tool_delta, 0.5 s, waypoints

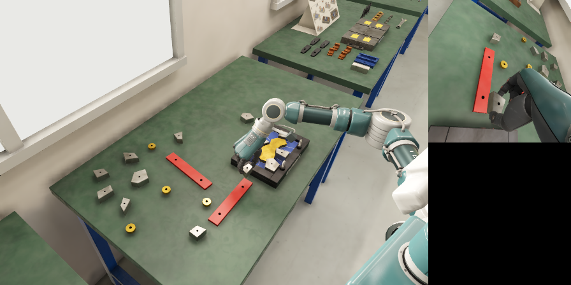R 132 770 683, 5 100 4, -82 6 -56, 18, tips 14 24 124, 15 69 125, 6 45 62, -10 43 56, -22 41 51. Base. Camera 1696, 2 69 72, 100 -2 0

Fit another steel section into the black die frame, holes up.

R481412507502497449485t501520494i503480494m500500500r500500500l501499501 B500500500
